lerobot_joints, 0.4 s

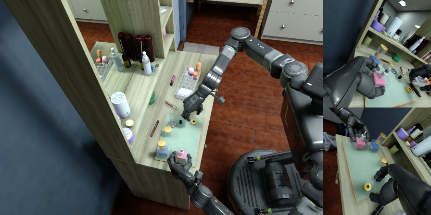R joints 92 60 -85 122 -117 60 -142, 485 -179 73, 0 -1 -100, 87 50 0, 42, tips 15 18 124, 24 75 125, 6 75 125, -10 40 66, -21 39 60. L joints 53 41 -57 96 -82 23 -146, 550 26 55, -14 -93 -34, -99 15 0, 48, tips 15 -15 124, 24 -78 125, 6 -78 125, -10 -43 56, -22 -41 51. Torso joints 174. Base. Camera 534 505 1154, 8 -56 -82, -100 -2 -9
{"right_j1.pos": 91.6, "right_j2.pos": 60.4, "right_j3.pos": -84.9, "right_j4.pos": 122.0, "right_j5.pos": -116.8, "right_j6.pos": 59.6, "right_j7.pos": -142.5, "right_grip.pos": 44, "right_thumb_x.pos": 15.1, "right_thumb_y.pos": 18.4, "right_thumb_z.pos": 124.2, "right_index_x.pos": 23.6, "right_index_y.pos": 75.2, "right_index_z.pos": 125.3, "right_middle_x.pos": 6.2, "right_middle_y.pos": 75.3, "right_middle_z.pos": 125.4, "right_ring_x.pos": -9.6, "right_ring_y.pos": 40.2, "right_ring_z.pos": 66.1, "right_little_x.pos": -21.5, "right_little_y.pos": 39.2, "right_little_z.pos": 59.7, "left_j1.pos": 52.8, "left_j2.pos": 41.1, "left_j3.pos": -56.7, "left_j4.pos": 95.8, "left_j5.pos": -81.8, "left_j6.pos": 23.4, "left_j7.pos": -146.3, "left_grip.pos": 50, "left_thumb_x.pos": 15.4, "left_thumb_y.pos": -15.2, "left_thumb_z.pos": 124.1, "left_index_x.pos": 23.5, "left_index_y.pos": -77.8, "left_index_z.pos": 125.4, "left_middle_x.pos": 6.1, "left_middle_y.pos": -78.4, "left_middle_z.pos": 125.1, "left_ring_x.pos": -10.1, "left_ring_y.pos": -42.9, "left_ring_z.pos": 56.2, "left_little_x.pos": -21.7, "left_little_y.pos": -41.4, "left_little_z.pos": 50.6, "t1.pos": 174.2, "forward.pos": 0.0, "left.pos": 0.0, "turn_left.pos": 0.0}

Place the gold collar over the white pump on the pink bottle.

{"right_j1.pos": 87.8, "right_j2.pos": 59.8, "right_j3.pos": -86.3, "right_j4.pos": 121.6, "right_j5.pos": -121.5, "right_j6.pos": 56.7, "right_j7.pos": -140.6, "right_grip.pos": 43, "right_thumb_x.pos": 15.3, "right_thumb_y.pos": 18.8, "right_thumb_z.pos": 124.0, "right_index_x.pos": 23.8, "right_index_y.pos": 75.5, "right_index_z.pos": 125.3, "right_middle_x.pos": 6.1, "right_middle_y.pos": 75.5, "right_middle_z.pos": 124.9, "right_ring_x.pos": -9.7, "right_ring_y.pos": 40.2, "right_ring_z.pos": 66.6, "right_little_x.pos": -21.3, "right_little_y.pos": 39.3, "right_little_z.pos": 60.3, "left_j1.pos": 52.9, "left_j2.pos": 41.0, "left_j3.pos": -56.7, "left_j4.pos": 95.7, "left_j5.pos": -81.7, "left_j6.pos": 23.4, "left_j7.pos": -146.3, "left_grip.pos": 33, "left_thumb_x.pos": 16.4, "left_thumb_y.pos": -38.6, "left_thumb_z.pos": 119.1, "left_index_x.pos": 22.4, "left_index_y.pos": -66.4, "left_index_z.pos": 123.5, "left_middle_x.pos": 6.1, "left_middle_y.pos": -67.4, "left_middle_z.pos": 123.1, "left_ring_x.pos": -10.2, "left_ring_y.pos": -43.2, "left_ring_z.pos": 56.1, "left_little_x.pos": -21.0, "left_little_y.pos": -40.6, "left_little_z.pos": 51.2, "t1.pos": 174.2, "forward.pos": 0.0, "left.pos": -0.1, "turn_left.pos": 0.0}
